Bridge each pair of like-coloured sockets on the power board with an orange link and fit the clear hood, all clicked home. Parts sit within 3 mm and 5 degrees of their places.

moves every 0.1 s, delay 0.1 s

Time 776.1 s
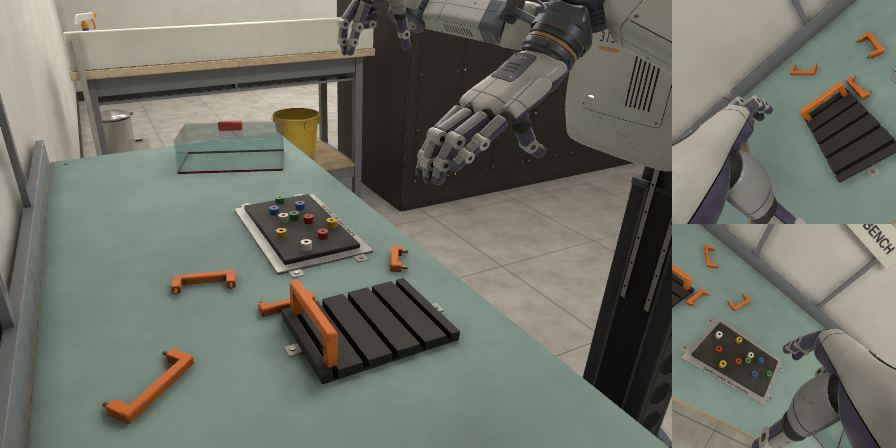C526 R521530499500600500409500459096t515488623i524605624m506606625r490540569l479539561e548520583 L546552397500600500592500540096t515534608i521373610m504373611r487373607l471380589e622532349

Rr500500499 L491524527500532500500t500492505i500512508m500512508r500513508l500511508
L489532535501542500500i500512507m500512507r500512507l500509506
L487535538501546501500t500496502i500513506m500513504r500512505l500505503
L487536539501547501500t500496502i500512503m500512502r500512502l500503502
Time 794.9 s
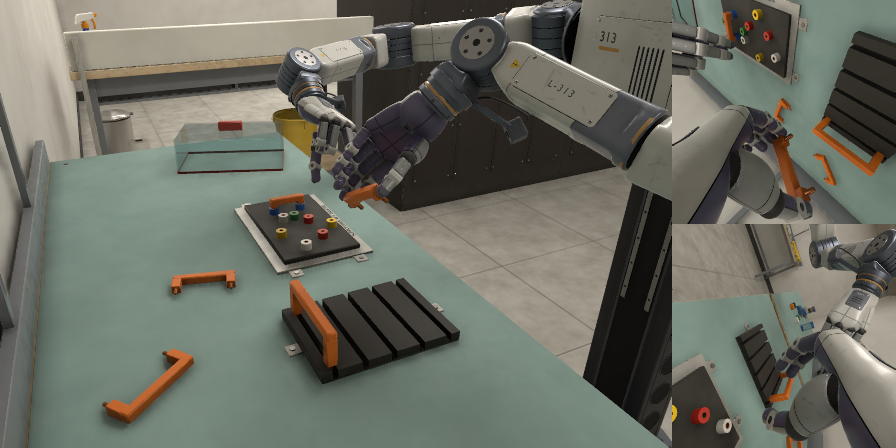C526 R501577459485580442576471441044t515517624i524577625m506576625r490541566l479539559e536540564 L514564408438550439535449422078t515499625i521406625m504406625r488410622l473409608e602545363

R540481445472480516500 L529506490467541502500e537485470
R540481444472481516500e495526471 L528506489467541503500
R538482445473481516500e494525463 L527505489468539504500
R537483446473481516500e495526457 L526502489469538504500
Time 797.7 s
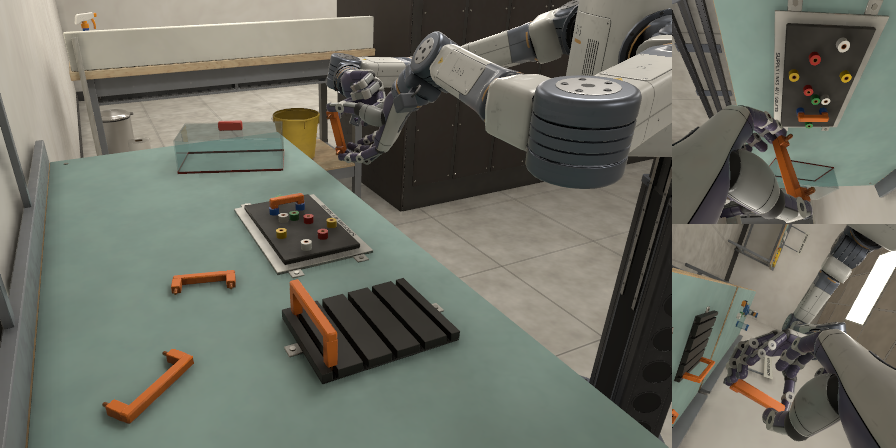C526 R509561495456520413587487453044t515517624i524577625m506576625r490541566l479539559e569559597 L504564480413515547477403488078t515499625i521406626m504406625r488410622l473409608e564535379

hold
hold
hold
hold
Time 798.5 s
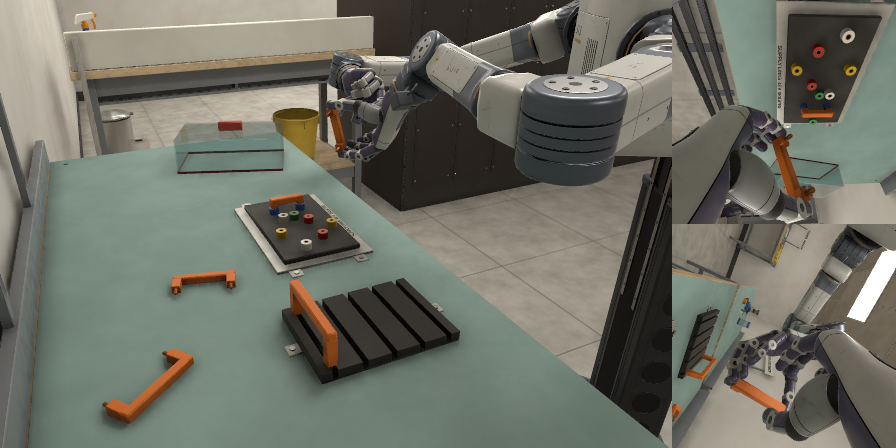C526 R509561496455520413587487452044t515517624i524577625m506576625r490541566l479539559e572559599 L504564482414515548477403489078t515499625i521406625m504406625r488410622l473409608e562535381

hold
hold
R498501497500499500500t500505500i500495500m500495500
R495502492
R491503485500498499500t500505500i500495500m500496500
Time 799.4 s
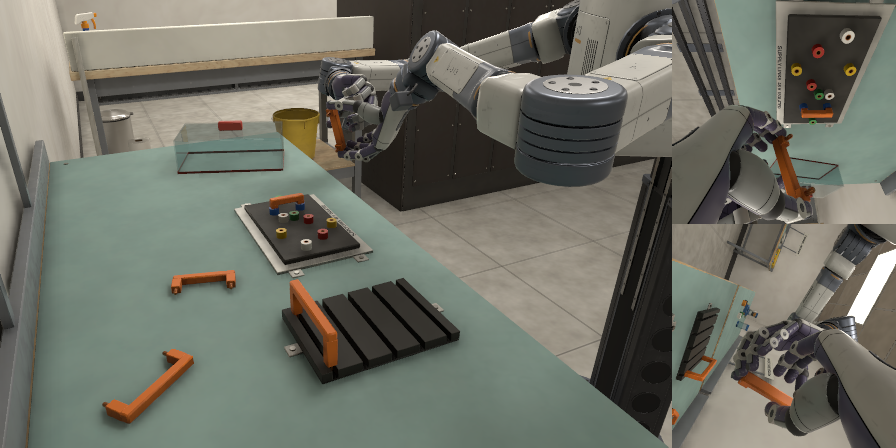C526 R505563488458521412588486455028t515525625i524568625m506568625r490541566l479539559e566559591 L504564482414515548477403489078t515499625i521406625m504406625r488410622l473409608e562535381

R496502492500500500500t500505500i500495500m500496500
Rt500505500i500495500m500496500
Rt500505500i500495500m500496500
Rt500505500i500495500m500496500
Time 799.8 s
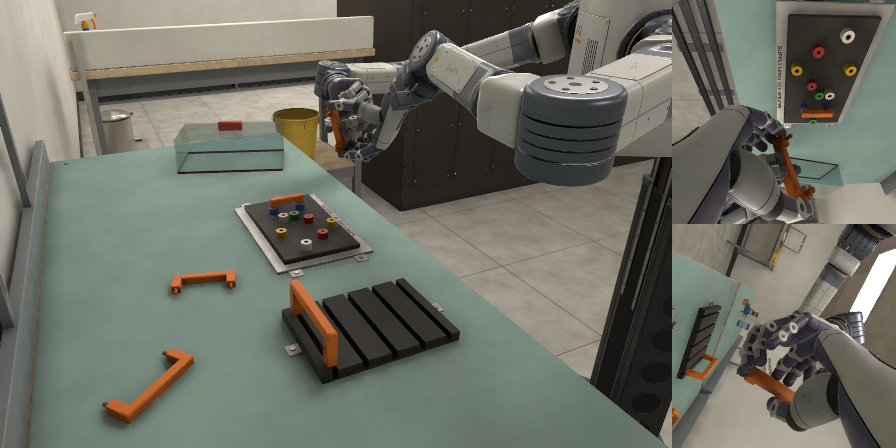C526 R503564486458521412588486455016t515531625i524561625m506563625r490541566l479539559e565559587 L504564482414515548477403489078t515499625i521406625m504406625r488410622l473409608e562535381

Rt500505500i500495500m500496500
Rt499500500i499500500m500495500
Rm500495500
Rt501513496i498492498m500496498
Rt504535484i497481493m499487492r500500498l500501498
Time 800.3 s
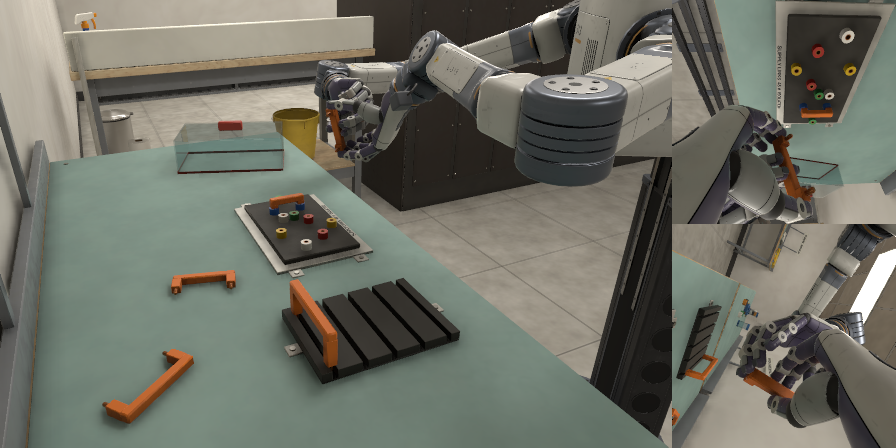C526 R504564486458521412588486455012t515532625i524560626m506559626r490541566l479539559e565559587 L504564482414514548477403489078t515499625i521406625m504406625r488410622l473409608e562535381

Rt508550468i495473486m499478485r500500497l501500497 Lt500475500i500518501
Rt509552463i494470484m499475484l501500497
Rr500500497l501500498
Rr500500497l500500498 Lt500487501i500509501m500505500
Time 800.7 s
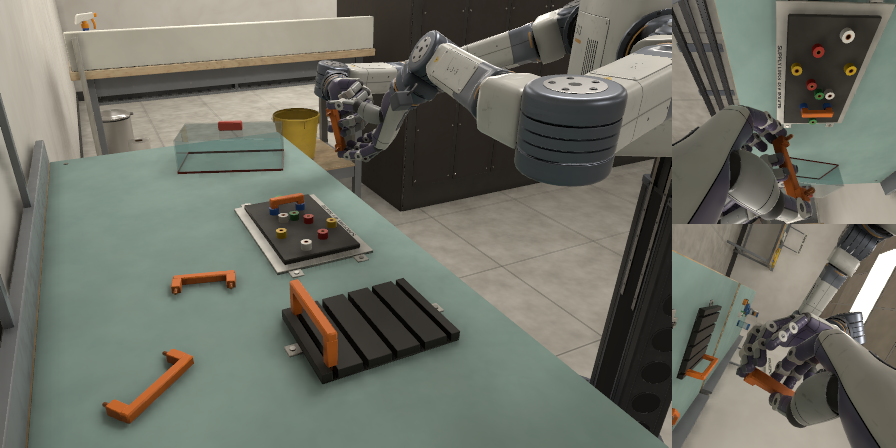C526 R504564486458521412588486455007t515536624i524558626m505558625r490541563l479539557e565559587 L504564482414514548477403489078t515499625i521406626m504406625r488410622l473409608e562535381

Rt509550464l500500498 L501500499t501500500i499500500m499500500
Ri493470483r500500497l500500498 Lt500502500i500498500m500498500r500498500l500498499
Lt500504500i500496500m500496500r500495500l500496498
Rr500501497l500501498 L504499497t500508499i500491499m500491500r500488500l500489495
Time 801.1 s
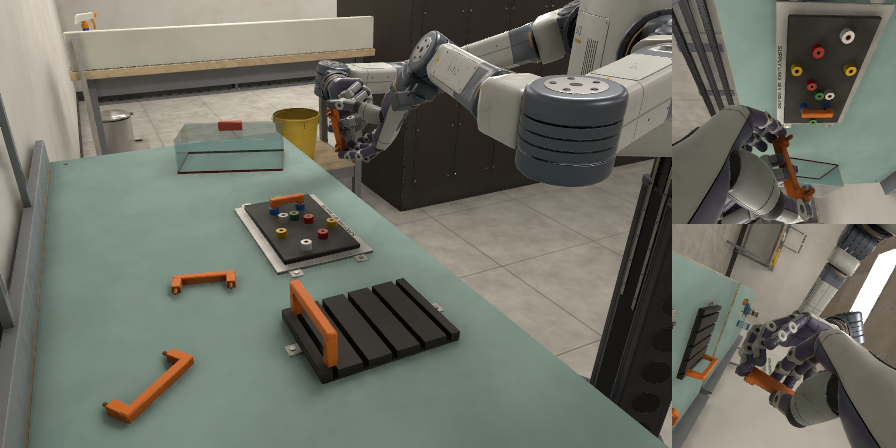C526 R504564486458521412588486455007t515537624i524558626m506559625r490540560l479539554e565559587 L504564482414514548478403489082t515502625i521405626m504404625r488410622l473408608e562535381

L512498493m500492500r500489500l500490495
R500501499501498505500 L517493483r500491500
R499503498503496514500r499501499l500501499 L519488471m500499500l500498499
R497506496505493526500 L513481457t501501500
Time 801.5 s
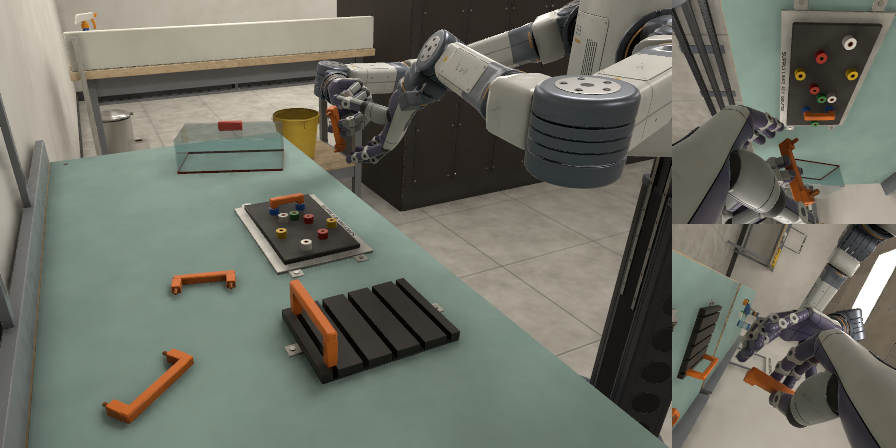C526 R503564486458520411589487456007t515536624i524558626m506559625r490541557l479540552e564559587 L508563479414515548477403489096t515509624i521396625m504396625r488397622l473399604e565534378

R496510495507490537500 L505476447
R494513494509487544500r500501499l500501499 L497472441
R494513495510484546500 L494471439
R493512495509482546500 L493470438
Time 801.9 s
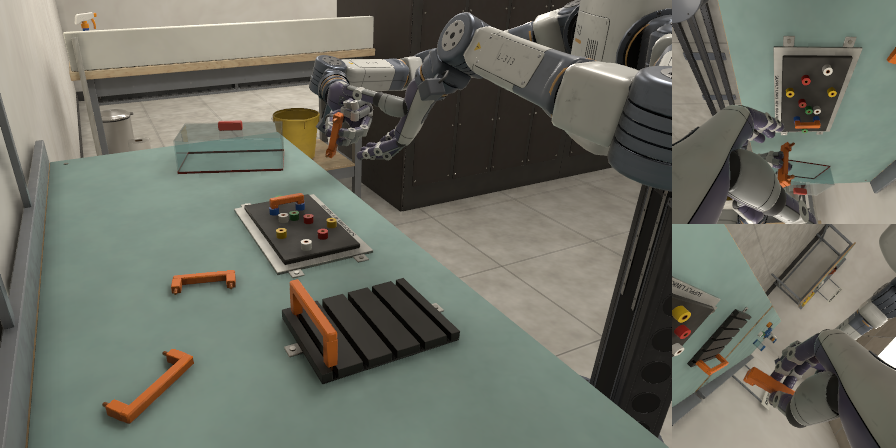C526 R502567484463510408589531468007t515536624i524558626m506559625r490542557l478542551e562557584 L511554460414515548477403489096t515510624i521396625m504396625r487395622l472397603e583530364

R492511495509480545500 L493470439
R492511494509478545500 L493471440
R491511495509477544500 L493472442
R492511494509475543500 L494476450
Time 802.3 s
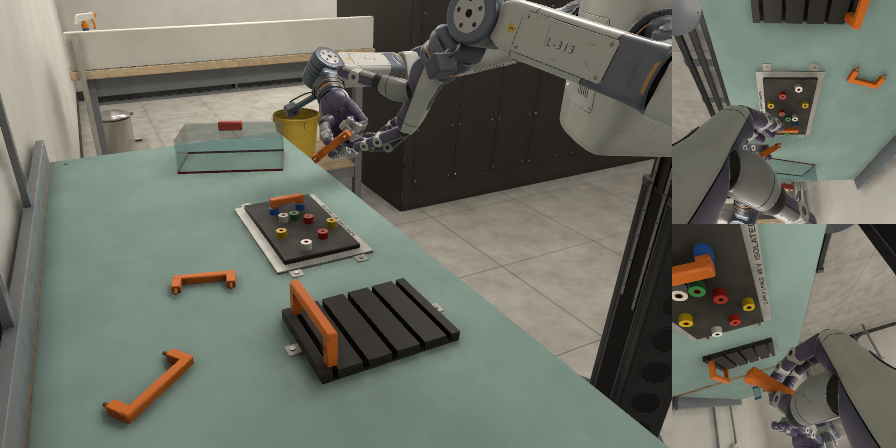C526 R500572482485504401558581494007t515537624i524558626m506559625r490543556l478542551e559554579 L509543436414515548477403488096t515510624i521396625m504396625r488395622l472397603e601527357

R492509494510474542500 L496483464
R492509493511473541500 L497491480
R491508493511472541500t509550465i493469482 L498496491
R492508493512470539500
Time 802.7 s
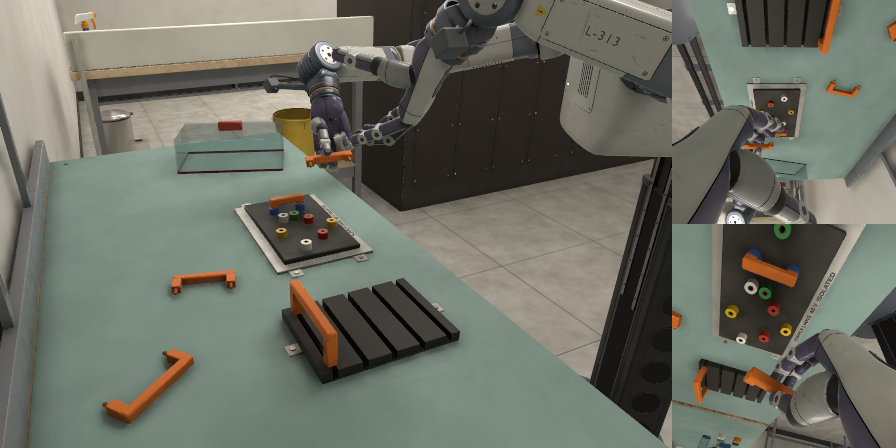C526 R498576479515516403502599517007t515537624i524558626m506559625r490543556l478542551e556549574 L507535420414515549477403489096t516510624i521396625m504396625r488395622l472397603e609527355

R493507492513469538500
R494507491515469537500
R495507490516469536500
R495507491517468535500
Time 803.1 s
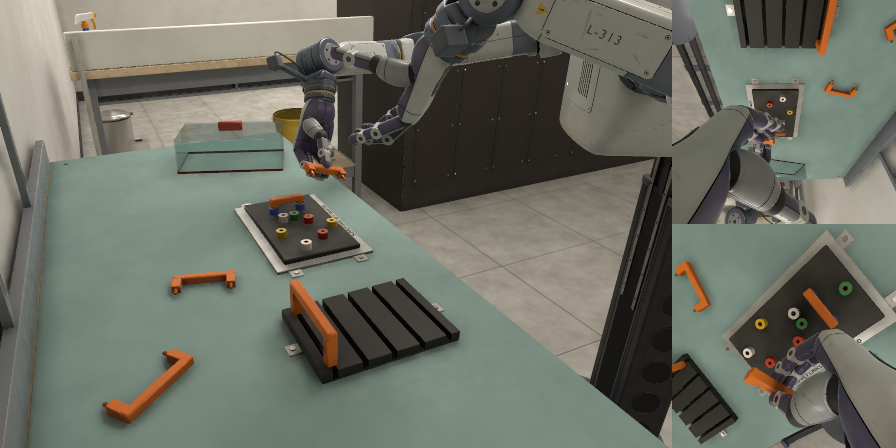C526 R496581477537546419445581520007t515536624i524558626m506558625r490543556l478542551e553544568 L507535420414514548477403489096t516510624i521396625m504396625r488395622l472397603e609527355

R496508490518467534500
R497507490519467534500
R498508489521468533500
R498508490522469531500
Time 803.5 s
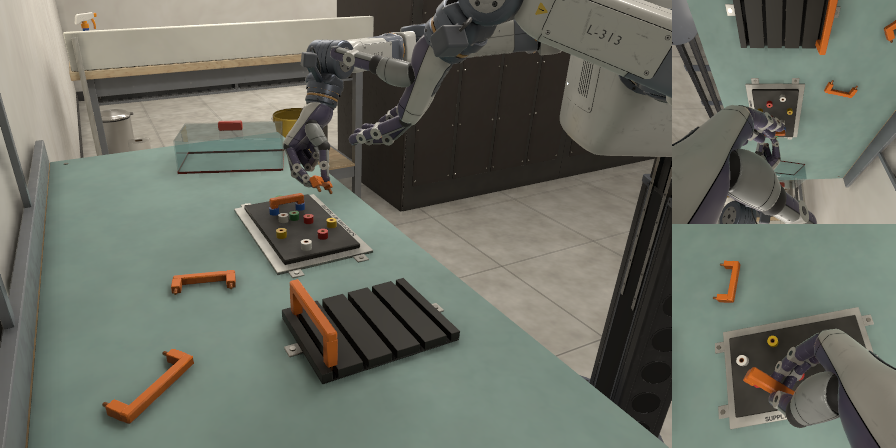C526 R494585474536580452409542501007t515536624i524558626m506558625r490543556l478542551e551539563 L507535420414514548477403489096t516510624i521396625m504396625r488395622l472397603e609527355

R499510489524469530500
R499513491521473526500
R500517493517480520500
R500518496511488513500
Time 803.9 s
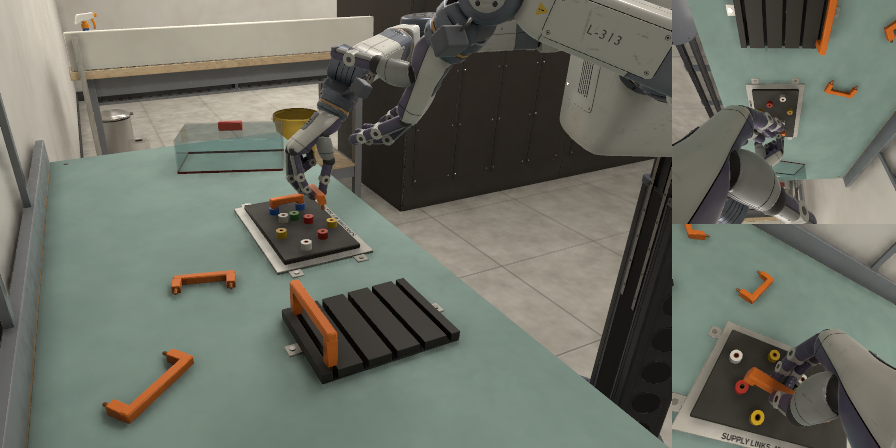C526 R493590472511599490405508469007t515536624i524558626m506558625r490543556l478542551e550534558 L507535420414514548477403489096t516510624i521396625m504396625r488395622l472397603e609527355

R500515498
R500510500501498502500
hold
hold
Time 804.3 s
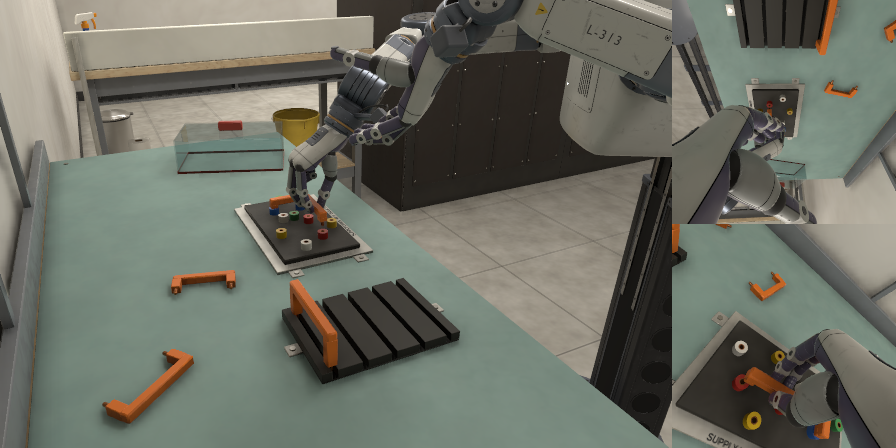C526 R492596471500600500409500459007t515536624i524558626m506558625r490543556l478542551e550535556 L507535420414514548477403489096t516510624i521396625m504396625r488395622l472397603e609527355

hold
R501501500499501500500
R501504500497501501500
R501507500497501501500
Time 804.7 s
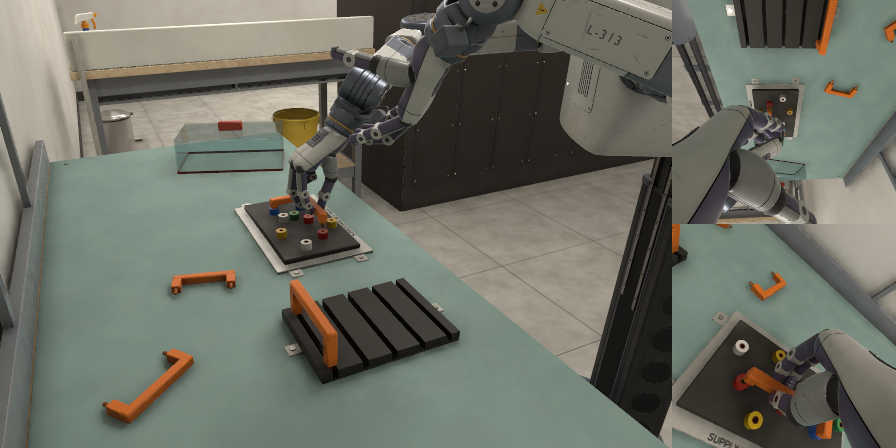C526 R492596471500600499409499459007t515536624i524558626m506558625r490543556l478542551e550535556 L507535420414514548477403489096t516510624i521396625m504396625r488395622l472397603e609527355

R501509500497501501500
R500507500i493468481
R500505500
R500503500
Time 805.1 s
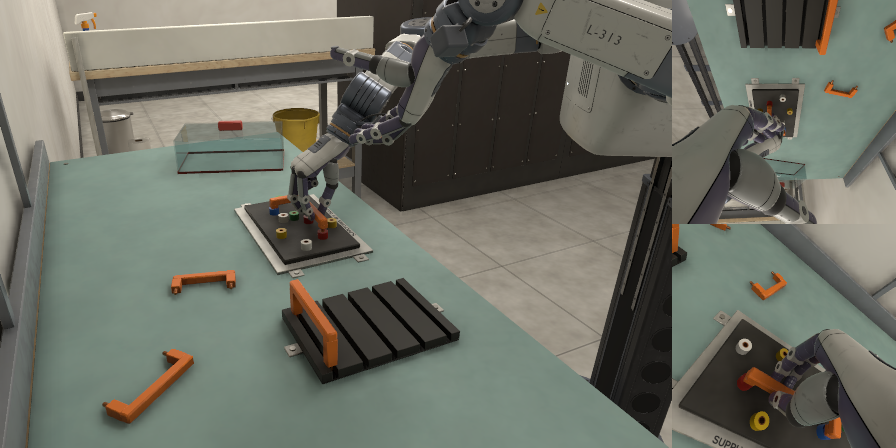C526 R493599471498600496408497460007t515536624i524558626m506558625r490543556l478542551e551538558 L507535420414514548477403489096t516510624i521396625m504396625r488395622l472397603e609527355

hold
hold
R500499500
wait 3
R500499500
hold
hold
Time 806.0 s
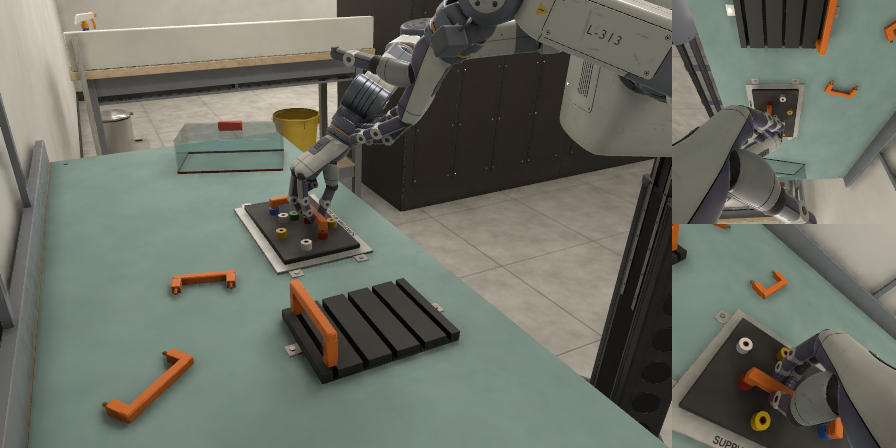C526 R492600471499600496408497460007t515536624i524558626m506558625r490543556l478542551e551538558 L507535420414514548477403489096t516510624i521396625m504396625r488395622l472397603e609527355

hold
R500506500
R500512500
R500517500
R501520500
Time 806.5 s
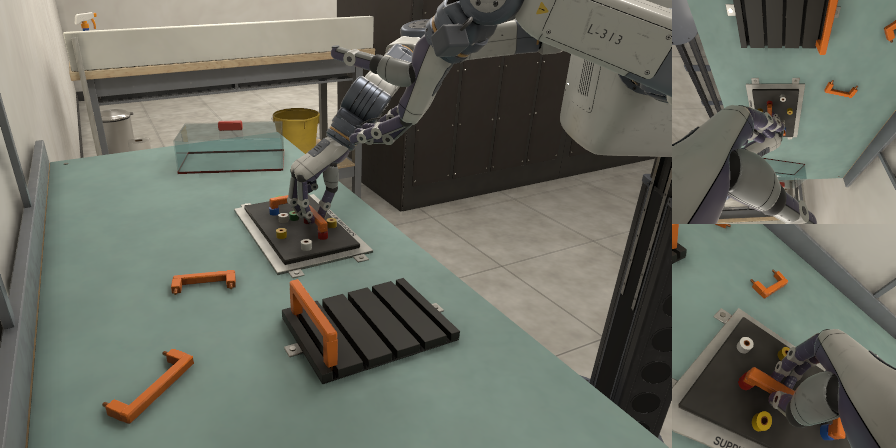C526 R492601471498600495408496460007t515536624i524558626m506558624r490543556l478542551e551539557 L507535420414514548478403489096t516510624i521396625m504396625r488395622l472397603e609527355

R501521500t509551464i494471484
R500519500
R500511500 L496502499
R500504500
